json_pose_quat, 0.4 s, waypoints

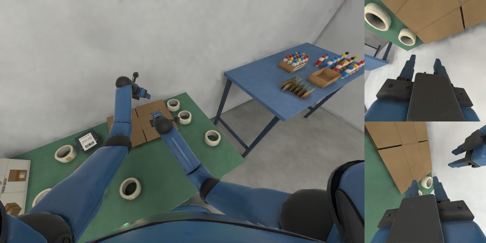R 609 109 246, 73 29 -62, 57 22 79, 40. L 794 188 253, 52 -23 -82, 40 91 0, 50. Base. Camera 105 -6 858, 61 -4 -79, -7 -100 0
{"right": {"position": [0.609, 0.109, 0.246], "rotation": [0.247, 0.507, 0.742, 0.362], "gripper": 0.040}, "left": {"position": [0.794, 0.188, 0.253], "rotation": [0.290, 0.197, 0.934, -0.061], "gripper": 0.050}, "base": [0.000, 0.000, 0.000]}

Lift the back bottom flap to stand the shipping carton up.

{"right": {"position": [0.609, 0.110, 0.142]}, "left": {"position": [0.795, 0.189, 0.149]}}
